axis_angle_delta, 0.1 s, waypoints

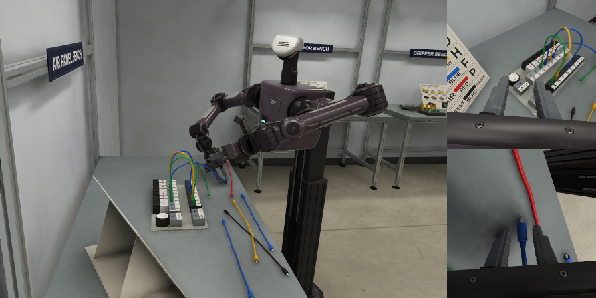R 242 -216 24, -42 36 -83, -66 50 55, 29. L 498 310 346, 44 -76 -47, -87 -50 0, 33. Base. Camera 947 1416 742, -37 -88 -30, -93 38 5

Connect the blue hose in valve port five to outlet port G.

right position: 0.0 0.0 0.0; rotation: -0.32 -0.90 -0.28 0.1; gripper: 0.0
left position: 0.0 0.0 0.0; rotation: -0.64 0.31 0.70 0.9
base: 0.0 0.0 0.0
